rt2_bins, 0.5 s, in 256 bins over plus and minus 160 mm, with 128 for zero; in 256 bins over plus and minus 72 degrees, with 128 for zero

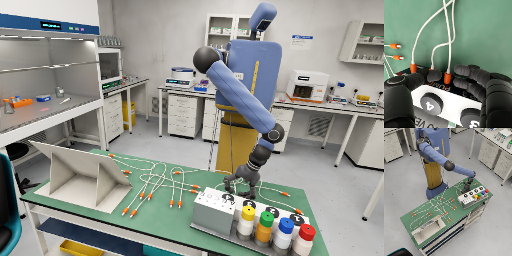R 740 56 53, 1 -29 -96, 2 96 -29, 24, tips 0 -25 159, 15 22 160, -15 23 160. Base. Camera 1572 50 718, -89 -25 -38, -29 95 6

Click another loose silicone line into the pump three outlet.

0 117 141 167 128 128 128 214 128 129 127 128 128 128 128 127 128 128 128 128
